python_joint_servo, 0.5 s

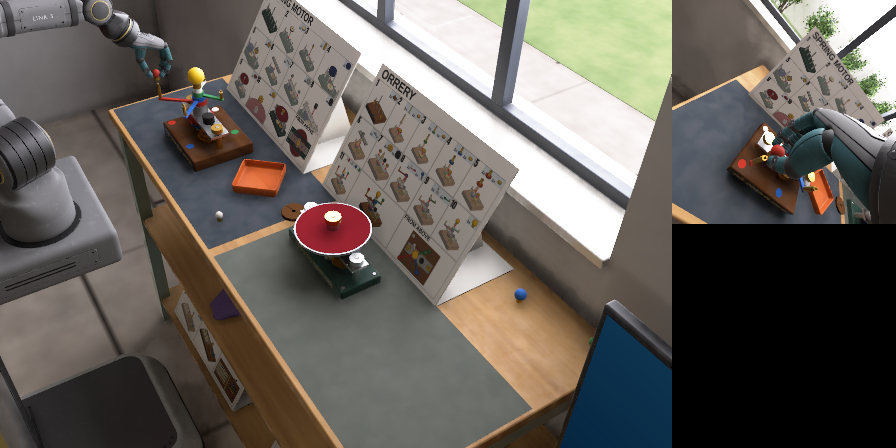R joints 67 -61 91 108 54 45 14, 412 305 170, 0 0 -100, 100 -4 0, 11, tips 13 25 104, 20 50 105, 5 49 105. Torso joints 524. Base. Camera 1 -1200 1043, 38 64 -66, 86 -51 0
arm.servo_j([1.177, -1.064, 1.586, 1.876, 0.946, 0.778, 0.241])
arm.gripper.move(0.011)
arm.move_thumb(0.013, 0.025, 0.104)
arm.move_index(0.020, 0.050, 0.105)
arm.move_middle(0.005, 0.049, 0.105)
torso.move(0.524)
base.move(0.000, 0.000, 0.000)

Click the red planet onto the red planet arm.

arm.servo_j([1.175, -1.073, 1.601, 1.887, 0.956, 0.763, 0.246])
arm.gripper.move(0.000)
arm.move_thumb(0.014, 0.033, 0.102)
arm.move_index(0.019, 0.045, 0.104)
arm.move_middle(0.005, 0.046, 0.104)
